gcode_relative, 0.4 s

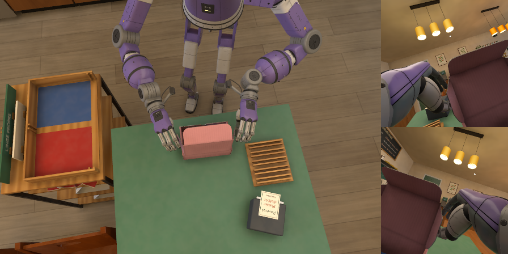R 609 -10 991, 55 55 -63, 64 21 74, 31, tips 16 24 124, 21 69 125, 3 70 125, -12 70 122. L 537 208 993, 77 -10 -63, -63 -21 -74, 31, tips 15 -24 125, 21 -70 125, 5 -69 125, -12 -70 122. Base. Camera 888 125 2005, -33 -9 -94, -20 98 -2

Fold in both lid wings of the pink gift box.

T1 G91 G1 X1.1 Y1.2 Z-0.1 A-0.8 B1.7 C0.0 S34.3
T1 M100 (thumb) -1.1 -3.4 -0.3
T1 M100 (index) 0.0 3.0 0.0
T1 M100 (middle) 0.4 3.0 0.5
T1 M100 (ring) 0.2 3.0 -0.1
T2 G91 G1 X1.4 Y0.4 Z0.1 A-0.6 B1.9 C0.0 S32.0
T2 M100 (thumb) 0.1 2.2 0.0
T2 M100 (index) -0.2 -3.0 -0.7
T2 M100 (middle) -0.5 -3.0 0.0
T2 M100 (ring) 0.3 -3.1 -0.2
